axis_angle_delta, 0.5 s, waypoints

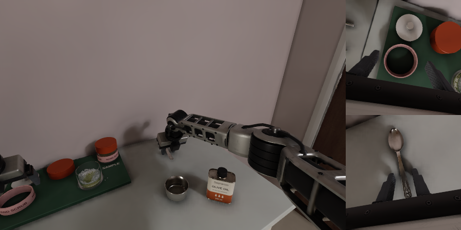R 693 -166 16, 47 6 -88, 11 -99 0, 36. L 570 313 68, 45 13 -88, 28 -96 0, 98. Base. Camera 129 -26 426, 89 -26 -38, -28 -96 0

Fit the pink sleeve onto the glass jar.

right position: -1.3 -0.4 2.8; rotation: 0.06 -1.00 0.01 0.8
left position: 0.1 0.2 -2.7; rotation: 0.03 -0.04 1.00 0.5
base: 0.0 0.0 0.0
